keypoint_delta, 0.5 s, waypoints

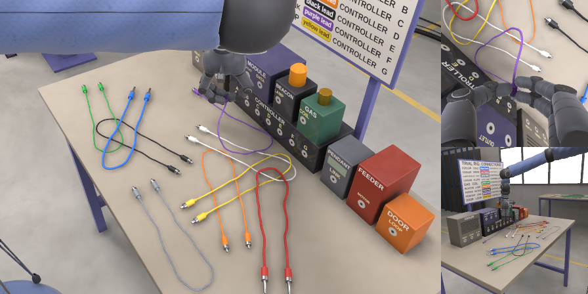R 16 747 943, 5 99 10, -98 3 17, 4, tips 0 -16 159, 15 9 160, -15 13 161. Base. Camera 874, 0 70 71, 100 0 0

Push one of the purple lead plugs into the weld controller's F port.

R585528400496500483515499502t500512493i500491494m500488494 B500501500
